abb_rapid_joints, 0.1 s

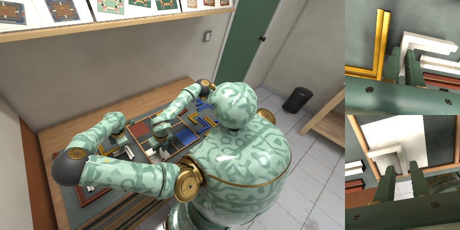R joints 117 -19 -97 89 -103 94 -104, 322 167 74, -1 -1 -100, 1 -100 1, 24. L joints -32 126 33 115 128 -76 -23, 457 319 62, 0 0 -100, -100 -1 0, 10. Torso joints 245. Base. Camera -29 414 773, 53 -46 -71, -60 -80 7
T_ROB_R: MoveAbsJ [116.7,-19.0,-97.3,88.7,-103.2,94.2,-103.5], vmax, fine, tool0;
T_ROB_R: g_MoveTo 24.1;
T_ROB_L: MoveAbsJ [-32.3,126.4,32.6,115.5,128.1,-76.0,-23.4], vmax, fine, tool0;
T_ROB_L: g_MoveTo 9.9;
Set_torso [245.2];
Set_base [0.0,0.0,0.0];

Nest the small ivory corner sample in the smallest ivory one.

T_ROB_R: MoveAbsJ [116.7,-16.2,-95.8,91.0,-104.3,96.2,-102.5], vmax, fine, tool0;
T_ROB_R: g_MoveTo 23.9;
T_ROB_L: MoveAbsJ [-30.7,127.0,32.7,115.9,130.1,-77.3,-22.8], vmax, fine, tool0;
T_ROB_L: g_MoveTo 0.4;
